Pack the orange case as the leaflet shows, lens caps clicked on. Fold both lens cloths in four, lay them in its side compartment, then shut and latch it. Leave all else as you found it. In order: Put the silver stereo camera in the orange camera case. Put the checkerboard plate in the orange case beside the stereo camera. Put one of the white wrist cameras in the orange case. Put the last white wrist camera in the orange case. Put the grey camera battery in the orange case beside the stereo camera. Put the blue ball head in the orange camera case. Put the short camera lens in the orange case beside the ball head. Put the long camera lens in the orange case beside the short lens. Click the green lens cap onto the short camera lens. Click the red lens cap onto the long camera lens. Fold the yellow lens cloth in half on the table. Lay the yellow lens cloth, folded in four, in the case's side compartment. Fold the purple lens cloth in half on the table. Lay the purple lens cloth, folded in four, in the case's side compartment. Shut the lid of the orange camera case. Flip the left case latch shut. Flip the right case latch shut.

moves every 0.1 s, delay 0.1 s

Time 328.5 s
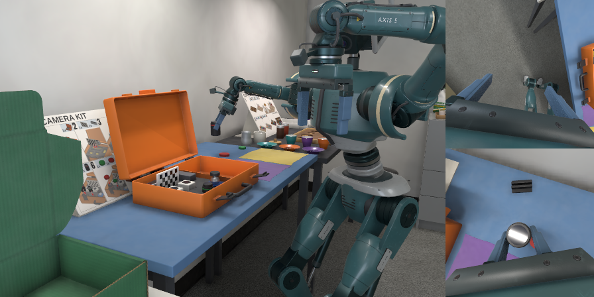C512 R494564680455589495486499599043e588530707 L553526454499600500453500588110e628477466

R505496449500486499500
R504496449499486499500e477498502
R503496451499485499500e473500501
R502496452499486499500e470499501
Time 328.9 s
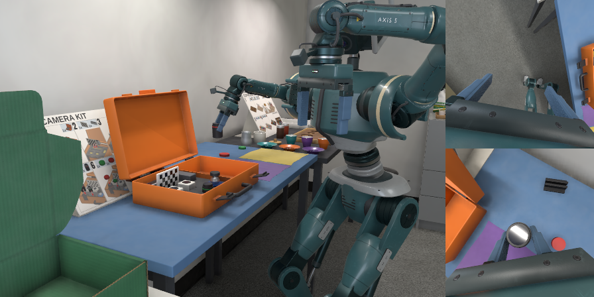C512 R496562657459590485465499594043e580528708 L553526454499600500453500588110e628477466

R501497452499488500500e467495499
R500497452500490501500e464496498
R498497452499490501500e459494494
R498498452499490500500e455494490
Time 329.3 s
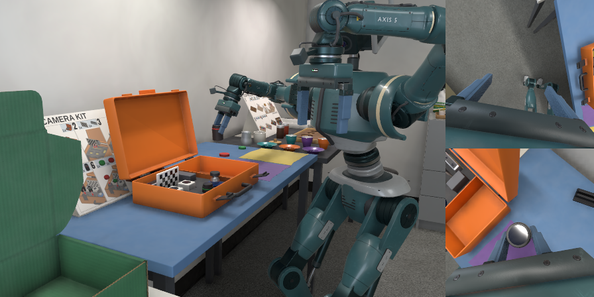C512 R497561636462590478449500586043e565526707 L553526454499600500453500588110e628477466

R496497452499490501500
R495497452499490501500
R495498452499491501500
R495498451499491501500
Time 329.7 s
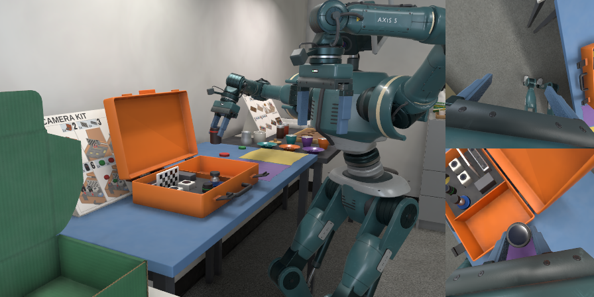C512 R496560615466590471436500577043e544523701 L553526454499600500453500588110e627477466

R495498451499490501500
R494498452499490501500
R494498452499490501500e463493465
R494498452499491501500
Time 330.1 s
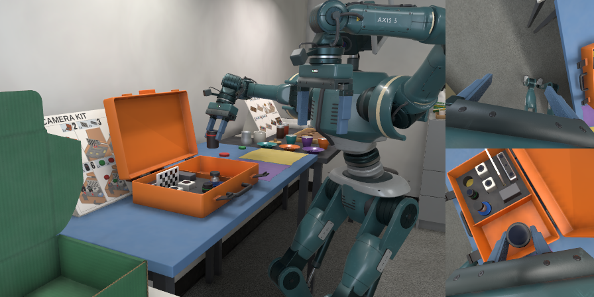C512 R494560593470589466425500567043e525521688 L553526454499600500453500588110e627477467

R495498452499491501500
R495499452499491501500
R495500452499492501500
R496501451499494500500
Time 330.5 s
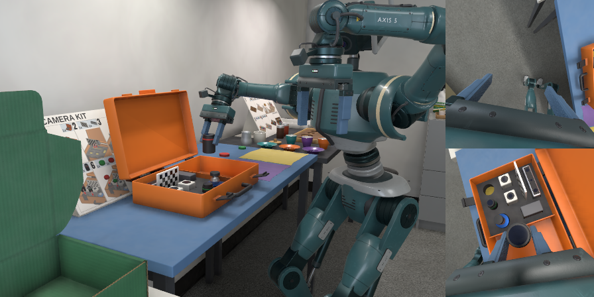C512 R491560572474588461417500556043e511519670 L553526454499600500453500588110e628477466

R496501449500496500500e481495454
R496502448500497501500
R496504448500498501500
R496506450499498500500
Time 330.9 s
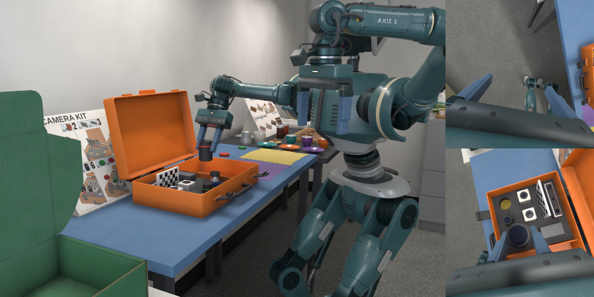C512 R490561549476588459414500550043e502518649 L553526454499600500453500588110e627478467

R495507454499497500500
R494509459
R494513466500498500500
R494518473
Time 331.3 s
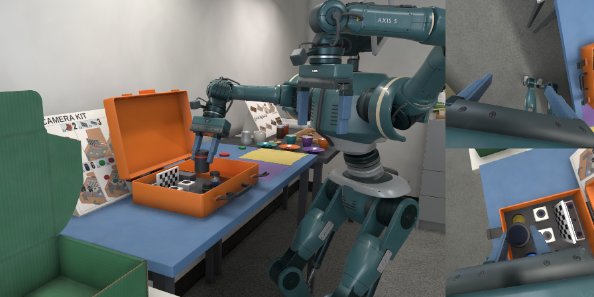C512 R488565528478588458412501547043e500520628 L553526454499600500453500588110e627478467

R494525481499499501500
R495530487
R496525493
R498517496
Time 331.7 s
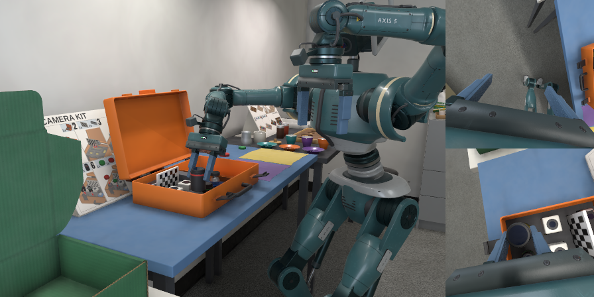C512 R486576520479588457411501546043e500525619 L553526454499600500453500588110e627478467

R499508499
hold
hold
hold
R499499500
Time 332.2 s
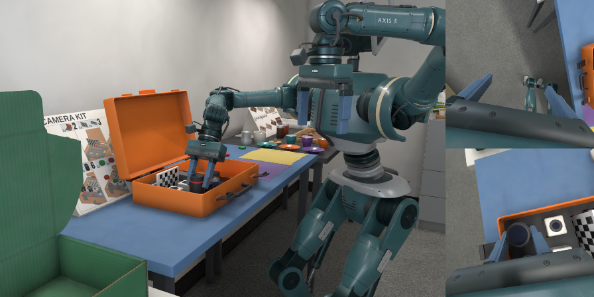C512 R486579520478588457411501546043e501528618 L553526454499600500453500588110e627478467

R497499500
R497500500
hold
hold
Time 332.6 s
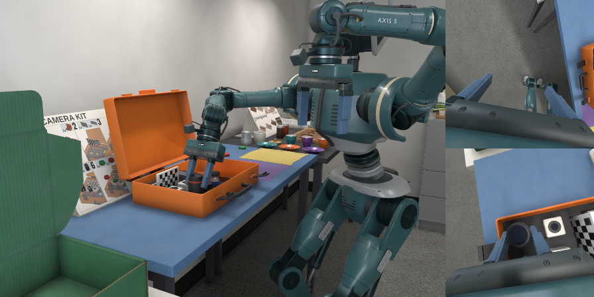C512 R485580520479588457411501546043e501528618 L553526454499600500453500588110e627478467

R500500501
R500501501
R500502500
R500502500
R500502500
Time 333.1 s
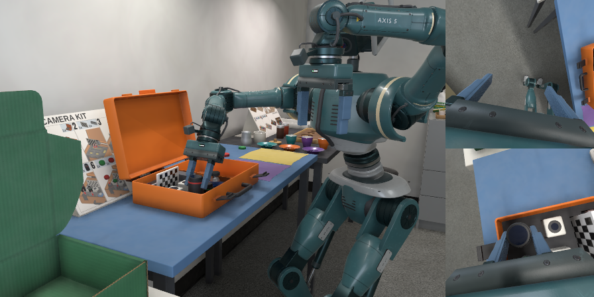C512 R485580520478588457411501546043e501528618 L553526454499600500453500588110e627478467

R500502500
R500502500
R500502500
R500503500
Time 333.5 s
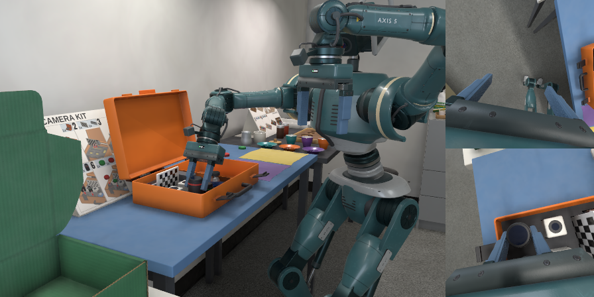C512 R485581520478588457411501546043e501529618 L553526454499600500453500588110e627478467

R501503500
R501503500
R500504500
R500504500
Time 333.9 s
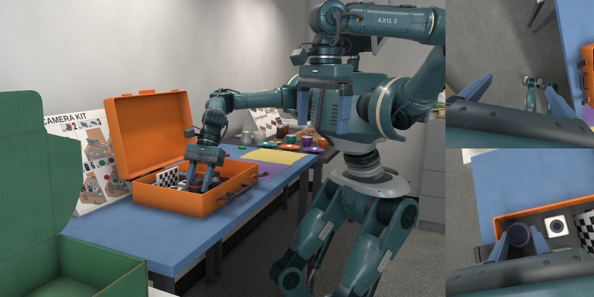C512 R485583520478588457411501546043e501529618 L553526454499600500453500588110e627478467

R500504500
R500504500
R500504501
R500505501
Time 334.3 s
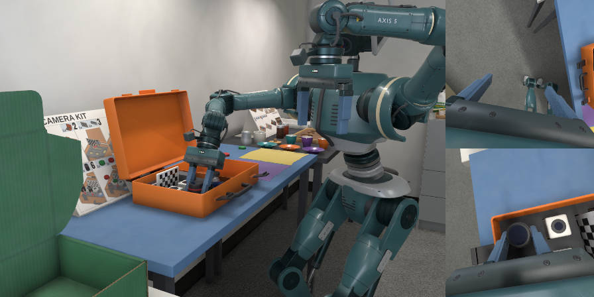C512 R485585520479588457411501546043e501531618 L553526454499600500453500588110e627478467

R500505500e500498498
R500500500e500500500
hold
hold
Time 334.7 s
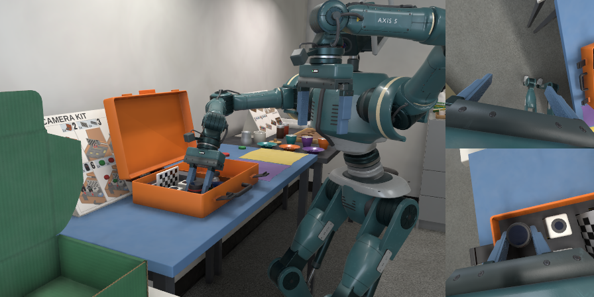C512 R485585520478588457411501546043e501531618 L553526454499600500453500588110e627478467

hold
hold
hold
R500500500500500500510
R500500500500500500506
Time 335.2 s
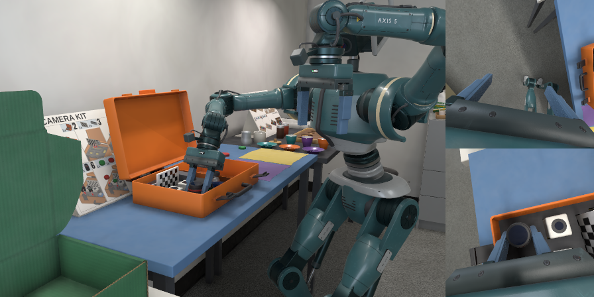C512 R485585520478588457411501546043e501531618 L553526454499600500453500588110e627478467

hold
hold
R500499500
R500489500
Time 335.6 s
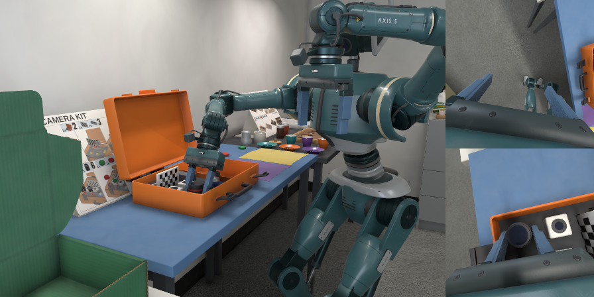C512 R485586520478588457411501546049e501531618 L553526454499600500453500588110e627478467

R500476500
R500471500
R501473501
R505478509
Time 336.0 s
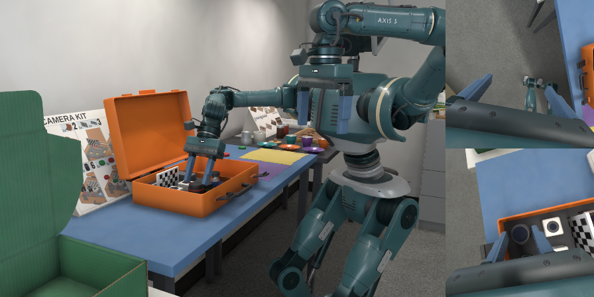C512 R485576520478588457411501546049e501527618 L553526454499600500453500588110e627478467

R509482518
R507488515
hold
R500500500
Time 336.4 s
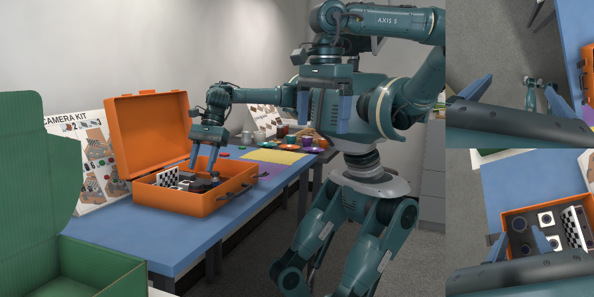C512 R488569525478588457411500546049e500523624 L553526454499600500453500588110e627478467

hold
hold
R501498509501500499511
R503497520502500498500
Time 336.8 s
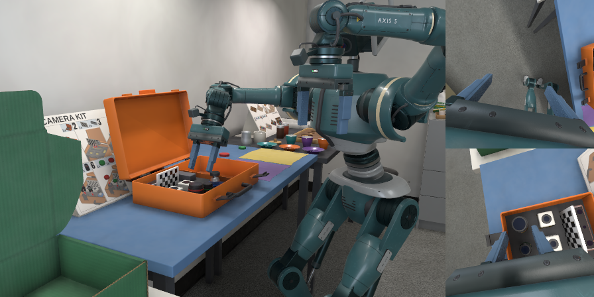C512 R488569526479588457411501546051e500523624 L553526454499600500453500588110e627478467

R505496533503500498500
R506495543504500498500
R507495549505500497500
R507495552505500497500
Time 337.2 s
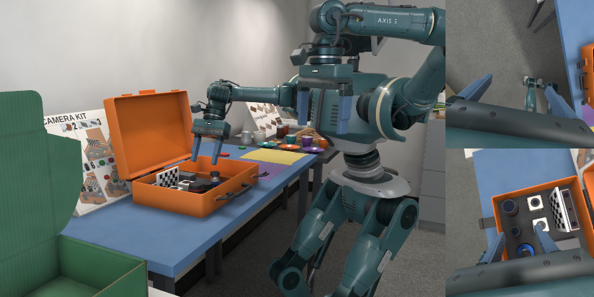C512 R490567542481590462411501546060e500522635 L553526454499600500453500588110e627478467

R507496553506500497500e509493543
R507496554506500497500
R508497553505500497500
R508498553505500497500
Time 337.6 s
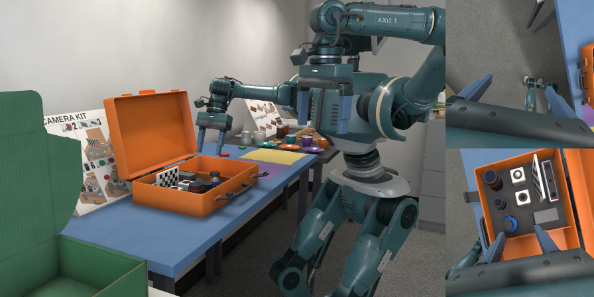C512 R492565565484594469411500546060e503520654 L553526454499600500453500588110e627478467

R507498554506500497500
R507498554506500497500
R506499554505500497500
R506501554505500497500
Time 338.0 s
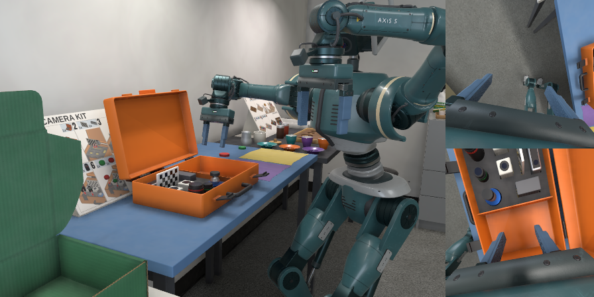C512 R495564589488596477411500546060e512520673 L553526454499600500453500588110e627478467

R506502554506500497500
R505502554506500497500
R504502554505500497500
R504503554505500497500
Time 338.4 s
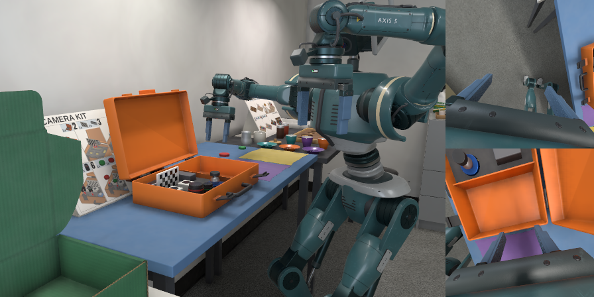C512 R497565613492598484411500546060e527522689 L553526454499600500453500588110e627478467

R504504554505500497500
R504504554505500497500
R506505554505500497500e537506517
R507505554505500497500e536508514 Le500502500
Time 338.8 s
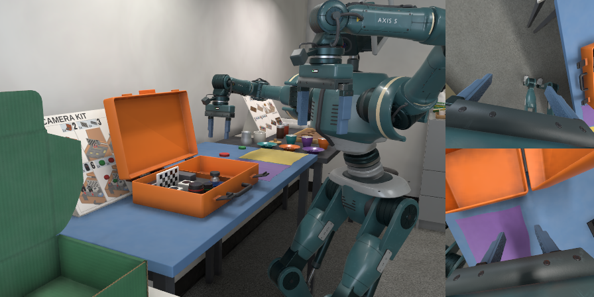C512 R499566637496600491411500546060e543524700 L553526454499600500453500588110e627478467

R508505553505500497500
R509505552505500498500
R512505551504500498500
R513505550503500498500e537504506
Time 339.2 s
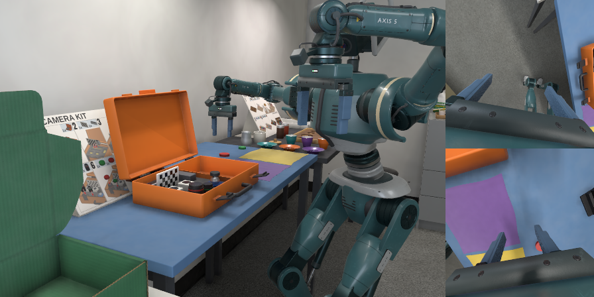C512 R502569661499600498411500546060e560526706 L553526454499600500453500588110e627478467

R514506551e537505504
R516507551e536505501
R517507551e537505500
R517508550e531503498
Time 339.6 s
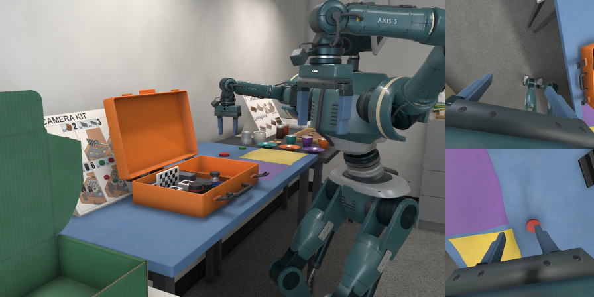C512 R509571683501600500411501546060e576528708 L553526454499600500453500588110e627478466

R518509550
R519509549
R520511549
R519512547e519504496
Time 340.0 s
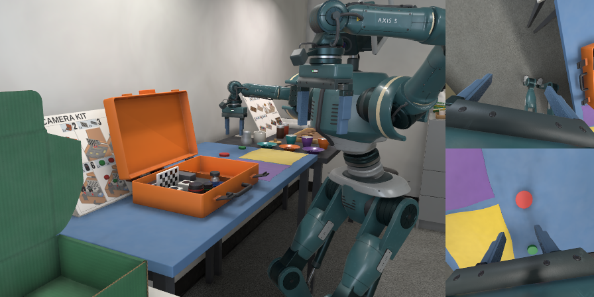C512 R517575706500600500411501546060e590529707 L553526454499600500453500588110e627478466

R519513545e513504497
R520515542e512502497
R518517536e510503497
R514518528e505505498
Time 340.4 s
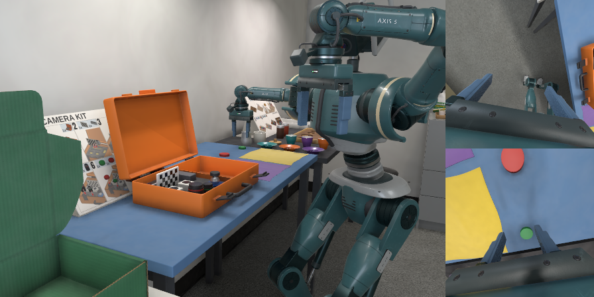C512 R525582725500600500411500546060e596530705 L553526454499600500453500588110e627478467

R510515519e502506499
R506510511
R503505505
hold
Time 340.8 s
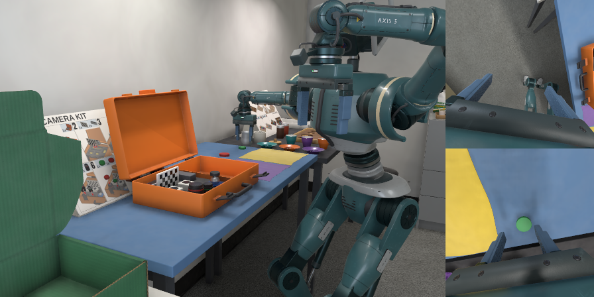C512 R528588733500600500411500546060e598532705 L553526454499600500453500588110e627478467

hold
hold
R498508501
R496515502
R494517503
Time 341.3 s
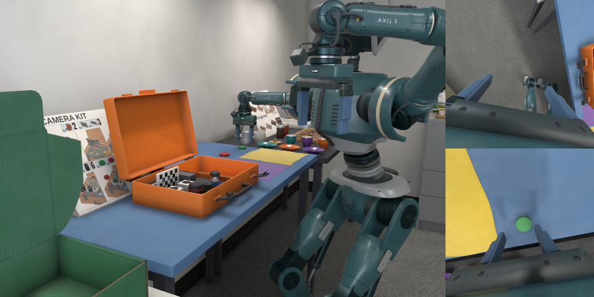C512 R528589733500600500411500546060e598532705 L553526454499600500453500588110e627478467

R495516503500499500500
R497510502
hold
hold
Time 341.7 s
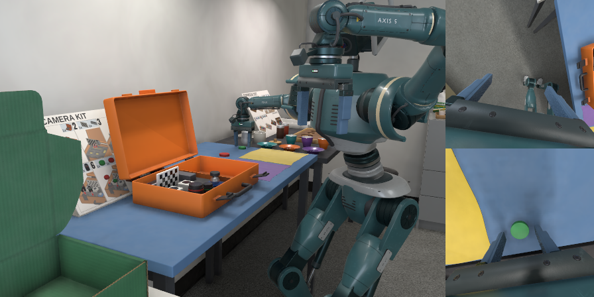C512 R526596734500600500411500546060e595534705 L553526454499600500453500588110e627478467

hold
R500501500
R500502500
R500503500
R500503500
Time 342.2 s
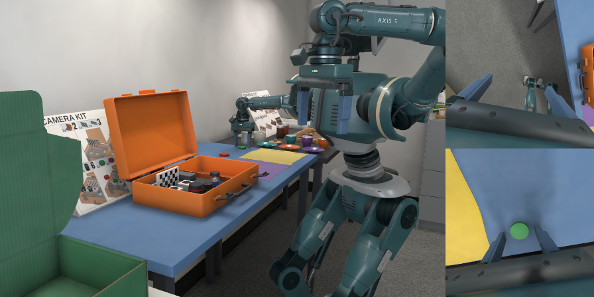C512 R526596734500600500411500546060e595534705 L553526454499600500453500588110e627478467

R500503500
R500503500
R500503500
R500503499
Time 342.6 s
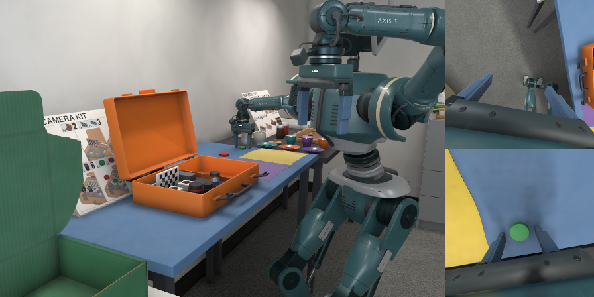C512 R526597734500600500411500546060e595534705 L553526454499600500453500588110e627478467

R500503499
R500500500
hold
hold
hold
